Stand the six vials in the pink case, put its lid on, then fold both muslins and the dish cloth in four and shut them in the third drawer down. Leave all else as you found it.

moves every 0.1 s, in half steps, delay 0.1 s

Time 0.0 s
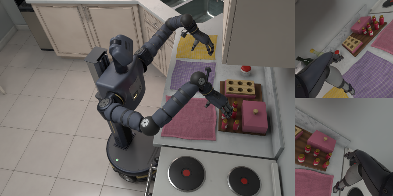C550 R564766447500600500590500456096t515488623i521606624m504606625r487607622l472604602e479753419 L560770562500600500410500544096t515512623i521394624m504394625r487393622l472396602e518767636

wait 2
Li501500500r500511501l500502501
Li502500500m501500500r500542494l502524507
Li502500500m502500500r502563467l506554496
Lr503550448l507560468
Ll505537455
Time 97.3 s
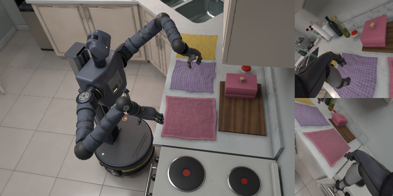C550 R477776443501600500599499516096t515488623i521606624m504606625r487607622l472604602e397772403 L546776541500600501417500444044t515483624i524424625m506424625r490460566l479461560e505736604

hold
hold
hold
hold
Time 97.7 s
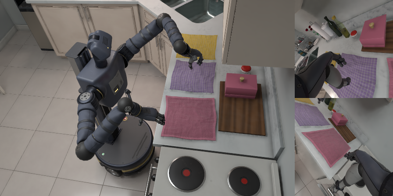C550 R478776442500600500599500516096t515488623i521606624m504606625r487607622l472604602e398772403 L547777540499600501417500444044t515483624i524424625m506424625r490460566l479461560e506736604

hold
hold
hold
Ri501500500r500487501l500497502
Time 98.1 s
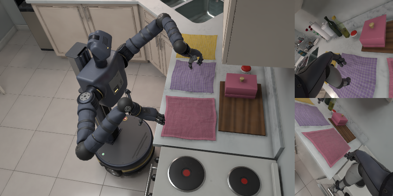C550 R478777442500600500599500516096t515488623i521606624m504606625r487607622l472604602e398772403 L547777540499600501417500444044t515483624i524424625m506424625r490460566l479461560e505736604

Ri502500500m501500500r500460494l502476507
Ri502500500m502500500r502440468l506444494
Rm502500500r503450451l507440465
Rr503477455l504464454
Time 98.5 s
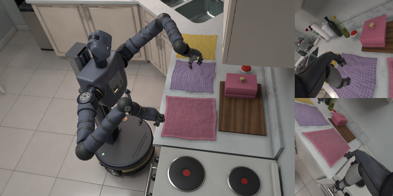C550 R478777442500600500599500516096t515488623i523605624m505606625r488551602l476559604e398772403 L547777540499600501417500444044t515483624i524424625m506424625r490460566l479461560e505736604

Rl501492468
Rl500501486
Rt500501501i500497501m500498500r500500497l501501494 Lt500499500i500501500m500501500
R510502501t500510501i500487501m500490500 L501502494500504500500t500496500i500502500m500502500
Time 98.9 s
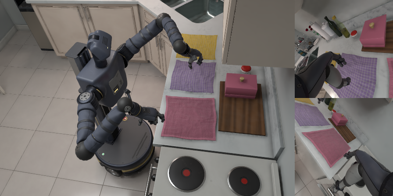C550 R478776442500600500599500516096t515488623i523605624m506606625r490540568l478539562e398772403 L547777540499600501417500444044t515483624i524424625m506424625r490460566l479461560e505736604

R522508499500502500500t500512501i500486501m500488500 L504508487500508500500t500499500i500501500m500501500e499496494
R540514498500506500500t500515501i501489500m500488500 L509514478500512500500e496488488
R556518498500508500500t500513500i501490500m500488500 L514518470500518500500m500499500e498492484
R564520497500508500500t500513500i500489500m500488500 L515522463500520500500
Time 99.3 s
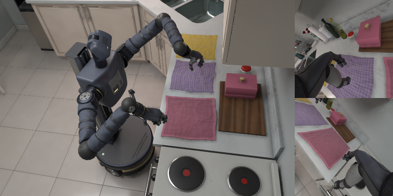C550 R484778442500600500599500513074t515503624i524590626m506592625r490540566l479539559e401772404 L549779537500600501413500450041t515481624i524425625m506426625r490460566l479461560e505735602

R566522498500508500500t500513500i500489500m500488500 L515524463500520500500
R566522498500508498500t500506500i500495500 L513522466498520500500
R564522497500508498500t501516498i499493499m500493498r500501498l500500499 L513522466498522498500
R562520497498508500500t500502500i500496500m500496500r500501500l500500501 L513522466500522498500
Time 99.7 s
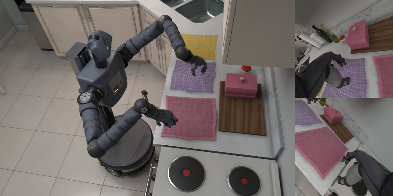C550 R499783442500600500600500507048t515516624i524579626m506579625r490540566l479539559e412774406 L552784529499600501407500464042t515482624i524425625m506425625r490460566l479461560e507737598

R564520499498508500500t500505500i500495500m500496500l500500501 L513522464500520500500
R564520499500510498500t501521494i499487497m500487497r500500498l500500498 L513522464498520500500
R564520497500510498500t500498500i500501500m500499500r500499500l500500499 L515522465498520500500
R564520497500508500500m500503501l500500501 L513522466500520500500
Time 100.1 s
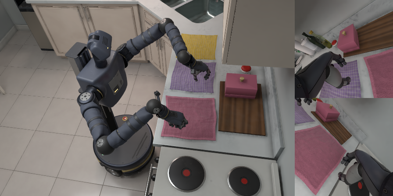C550 R513788441500600500600500501021t516532622i523567624m506569623r490540565l479539558e422774410 L555789521500600501402500479042t515482624i524425625m506425625r490460566l479461560e509740595

R564520499500508500500t499486503r500500501l500500501 L513520464500522500500
R564522499500508498500 L515520463498522498500
R564520499500508498500 L515522465498520498500
R562520497500508498500 L513522466500520500500
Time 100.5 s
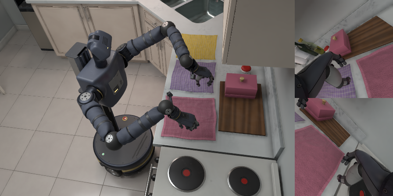C550 R527792440500600500600500495041t515519625i524575625m506575625r490540566l479539559e432775415 L558794513500600500400500495042t515482624i524425625m506425625r490460566l479461560e511743591

R564520497500508498500 L513522466500520500500
R564522497498508500500 L513524468500520500500
R564522499498508500500 L514526472498520500500
R561522499500508498500 L517530477498516500500
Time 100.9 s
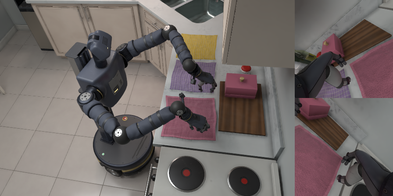C550 R541797440499600500599501489042t515518625i524575625m506575625r490540566l479539559e442774423 L561799506500600501401500510042t515482624i524425625m506425625r490460566l479461560e513747587

R556526498500508498500 L518534483
R550536495500506498500 L516536487500504498500
R542546496 L517538491
R532548497 L518538495
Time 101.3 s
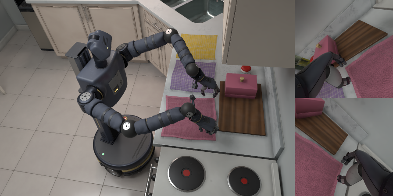C550 R553804439500600500599500484042t515518625i524575625m506575625r490540566l479539559e451775432 L565806503500600500401500516042t515482624i524425625m506425625r490460566l479461560e515752584

R524544497 L516534498
R516536496 L512526498
R510526499 L506516499
R506512499 L502508500
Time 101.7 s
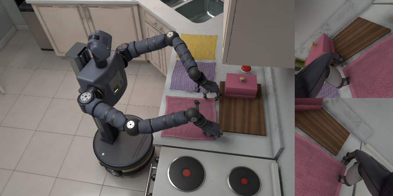C550 R558813439500600500599500484042t515518625i524575625m506575625r490540566l479539559e455779437 L568813502500600500401500516042t515482624i524425625m506425625r490460566l479461560e516756583

hold
L500500500
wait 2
R500502500 L500502500
R500504500 L500504500
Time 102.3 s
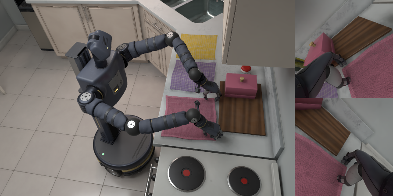C550 R558814439500600500599500484042t515518625i524575625m506575625r490540566l479539559e455779437 L568814502500600500401500516042t515482624i524425625m506425625r490460566l479461560e516757582

R500506500 L500506500
R500506500 L500506500
R498506500 L500506500
R498506500 L500504500
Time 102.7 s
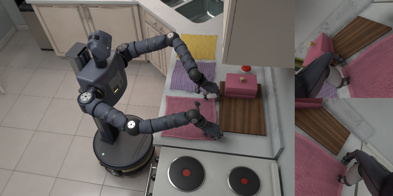C550 R558815439500600500599500484042t515518625i524575625m506575625r490540566l479539559e455780437 L568815502500600500401500516042t515482624i524425625m506425625r490460566l479461560e517758582

R500506500 L498506500
R500506500 L500508500
L500510500
hold
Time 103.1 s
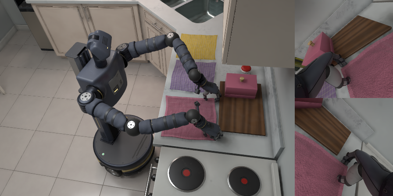C550 R558815439500600500599500484041t515519624i524575625m506575625r490540566l479539559e455780437 L568816502500600500401500516041t515481624i524425625m506425625r490460566l479461560e517758582

R502508500
L502510502
R500510500t501499500 Lt501501501
hold
Rt501498500
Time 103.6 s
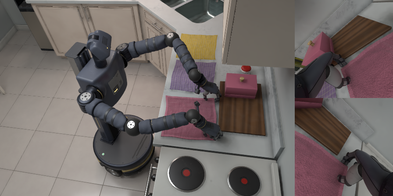C550 R558816439500600500599500484041t514519624i524575625m506575625r490540566l479539559e455780437 L568816502500600500401500516041t515481624i524425625m506425625r490460566l479461560e517758582

L502512500
Lt501502500
Rt501497500
Rt501499500i500498500m500499500 L500512500t501499500i500501500m500502500
Rt501503500i500495500m500495500 L498512500t500496500i500505500m500505500
R498508498i500495500 L496512501
R496510499i500495500m500495500 L496512501t500496500i500505500m500505500
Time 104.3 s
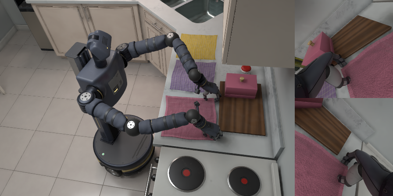C550 R558816439500600500599500484039t515520624i524573625m506573625r490540566l479539559e455780437 L568816502500600500401500516038t515480624i524427625m506427625r490460566l479461560e517758582

R496510501t500503501i500495500m500495500 L496512503t500497500i500505500m500505500
R494510501i500495500 L496510503t501497500i500505500m500505500
R494510501t500502501i500495500m500495500 L496510503t501498501i500505500m500505500
R496510499t501503500i500494500m500495500 L496510501t500498501i500505500m500505500
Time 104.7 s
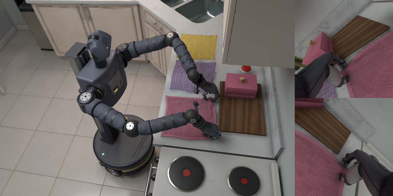C550 R556816439501600500599499484027t514525624i524567626m506567625r490540566l479539559e454781435 L566816502500600500401500516026t515475624i524433625m506433625r490460566l479461560e517758583

R496510499t501503500i500494500 L494510501t500498501i500505500m500505500
R494510499t501503500i500494499m500495500 L494512503t500497500i500505500m500505500
R494510499i500494500m500495500 L496510503t501497500i500505500m500505500
R496508501t500502501i500495500 L496510503t500498501i500505500m500505500
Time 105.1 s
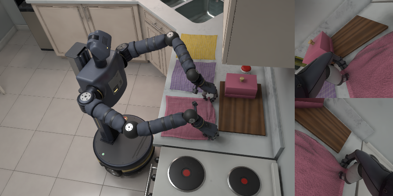C550 R555816439500600500599500484015t515531624i524560625m506561625r490540566l479539559e453781434 L565816503500600500401500516015t515469624i524439625m506439625r490460566l479461560e517758584

R496508501t500501501i500495500m500495500 L496510503t500498501i500506500m500505500
R494510501t500501501i500494500m500495500 L494510503t500498501i500506500m500506500
R494510499t500502501i500494500m500495500 L494512501t500497501i500506500m500506500
R496510499t500503501i500493499m500495500 L496510501t500496500i500507499m500506499
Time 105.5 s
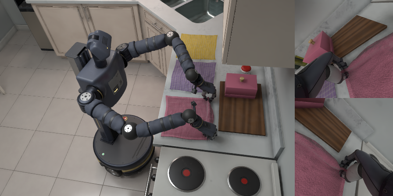C550 R554816439501600500599499484005t515535624i524555626m506556625r490540566l479539559e451781432 L564816503500600500401501516004t515464624i524445626m507445626r490460566l479461560e517757585

Rt500504500i499493498m500494499 Lt500495500i499508498m500508499
Rt501506500i499496499m500493499 Lt500495498i498506498m499505497
Rt501505499i498494498m500496498 Lt503472488i494516493m498515491r500500498l500499498
Rt504527489i494484494m498486492r500500498l500500499 Lt507454473i491525487m496525483r500500497l501500497
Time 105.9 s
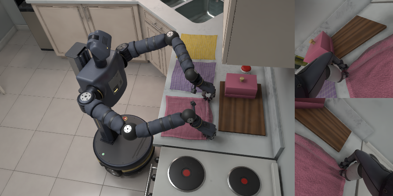C550 R553815440501600500599499484003t514536625i526552626m507553627r490540566l479539559e451781432 L563815503501600500401501516002t515465625i525448626m507447627r490460566l479461560e517757585

R500512498t507545474i490474487m497476484r500500497l501500497 Lt510446463i491530483m498529480r500500497l501499497
Rt510553463i489469482m499471480 Li493531482m500527481r500500497l501499497
Rm501474481r500500497l501501497 L502510502i490528483r500500497
Rm498473480r500500497 Lr500500497l500500498
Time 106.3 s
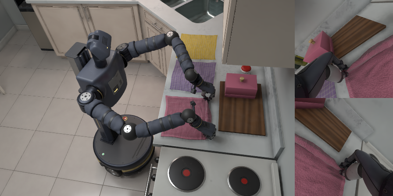C550 R553815440501600500599499484000t515538625i525551626m505552626r491540563l479539557e451782432 L563816503501600500401501516000t514463624i524451625m506449626r490460562l479460556e517757585

Rl500500498 Li489527484r500499497l500500498
R502510498r500500497l500500498 Li489527484l500500498
R498500498l500500498 L500498500r500499497l500499498
R494484499500500500500r499501497l500501498 L494484501500500498500l500499498
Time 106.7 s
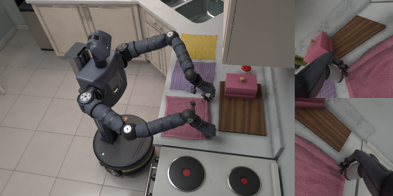C550 R553815440501600500599499484000t516538624i526551626m506552626r491540560l479540554e451782432 L563816503501600500401501516000t514463624i525451625m506449626r490459559l479460553e517757585

R490472499500500498500l500501498 L490472503499500496500r500499498
R484464502499500494500 L484466504499500496500l500499499
R480466503499502494500r500501499l500501499 L481466505499500494500r500499499
R480470503499500494500l500501499 L478470503499500494500r499499499
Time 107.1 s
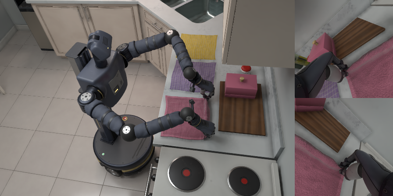C550 R551811440502600500599498484000t516538624i526552626m506552626r490541557l479541552e449780429 L561811503502600500401502516000t514462624i525451625m506449626r490458556l478459551e516755586

R478474501497500494500r500502499 L479472505499500494500m497528480
R474474504499500492500 L477472505499500492500
R470474504499500492500 L471474506499500492500e491476509
R468476505499500490500 L468476505499500490500
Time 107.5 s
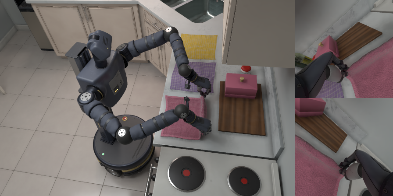C550 R547805441507600499598492484000t516538624i526552626m506552626r490542556l478542551e444778424 L557805504508600499402508516000t514462624i525451625m506449626r489457556l478458551e515751589

R468478505499500490500 L468478505499500490500
R466480505499500490500 L467480507499500490500
R464482505499500490500 L465482507499500490500
R462484506499500490500 L462484506498500488500
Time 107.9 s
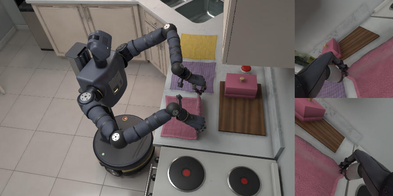C550 R540800442515599497598485484000t516538624i526552626m506552626r490543556l478542551e437778418 L550800505515599497402515516000t514462624i525451625m506449626r489457556l478458551e513747591

R460486506498500488500 L460488506498500488500
R460490506498500488500 L461490508498500488500
R461494508498498488500 L461492508498500488500e492482501
R459494508498498488500 L459494508498500488500
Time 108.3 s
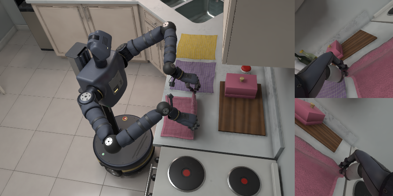C550 R532796443524597496596476484000t516539624i526552626m506552626r490543556l478542551e428779413 L542797506524597496404524515000t514462624i525451625m506449626r489457556l478458551e512745593

R458496506498500488500 L458496506498500488500
R458500506498500488500 L458498506498500488500
R460504506498500488500t508550464 L458502506500500488500
R460504506498500488500 L458506506500500488500
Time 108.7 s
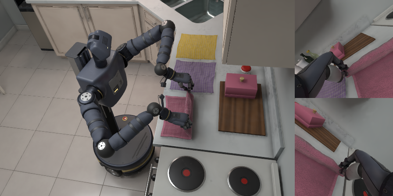C550 R523796444533594494593467485000t516539624i526552626m506552626r490543556l478542551e419782409 L533795508533594494407533515000t514462624i525451625m506449626r489457556l478458551e510742592

R460506506498500488500 L461508508498500488500
R460510506499500490500 L461510508499500490500e495490482
R462512506499500490500 L463512507499500490500e495490477
R464514505499500490500 L464514505498500488500
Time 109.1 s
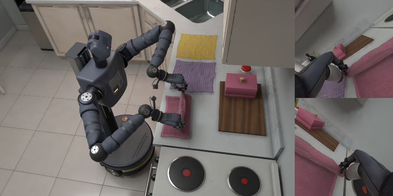C550 R515797446541591493590459485000t516539624i526552626m506552626r490543556l478542551e410784406 L525797509541591493410541514000t514462624i525451625m506449626r489457556l478458551e510740588

R466518505499500490500 L466518505499500490500
R468520505499500490500 L468520505499500492500
R470522504499500490500 L471520506499500492500e493494465
R472522504499500492500 L471524506499500492500e484480458
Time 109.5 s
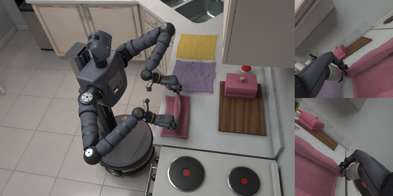C550 R508800447548587492586452486000t516539624i526552626m506552626r490543556l478542551e402788404 L518800510548587492414549514000t514462624i525451625m506449626r489457556l478458551e510740582

R474524504499500494500 L474524504499500492500e479476455
R476526503497500494500 L476524503499500492500e479478453
R480528503497500494500 L481526505499500494500e483490456
R482528505499500494500 L482528505501500496500
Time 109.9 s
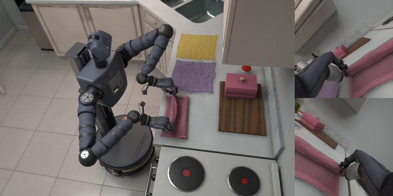C550 R502805448552585491583447486000t516539624i526552626m506552626r490543556l478542551e395790404 L512805511553584491417554513000t514462624i525451625m506449626r489457556l478458551e506736573

R486528502499500496500 L486530504501500496500
R488528502499500496500 L488530502499500496500
R494520501 L492522501
hold
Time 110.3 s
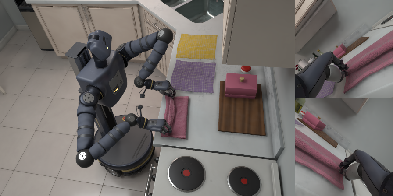C550 R499811448556583490581444487000t516539624i526552626m506552626r490543556l478542551e391794404 L509812511556582491419557513000t514462624i525451625m506449626r489457556l478458551e506739565

hold
hold
hold
hold
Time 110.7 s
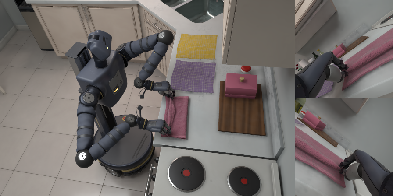C550 R499812448556582490581443487000t516539624i526552626m506552626r490543556l478542551e390794404 L509813511556582491419557513000t514462624i525451625m506449626r489457556l478458551e506739564

R500498500t507548467i489472484m497475482 L500498500t509451467i490525486m497526482r500500501
R498496500t504531483i494485492m499488490r500499502l500499501 L500496502t505469483i495511493m499513490r500501503l500500501
R498496500t500502497i498505499m500507497r500498507l500499504 L498494502t502497497i499491499m500493497r501502508l501501504
R496494501t499486500i499517500m501516499r500498509l501498508 L496494501t502513500i500481501m501483499r500501505l501504506
R492494501t500482501i499517499m502517500l501498506 L494494501t502517501i500482499m502484500r500501503l501502506
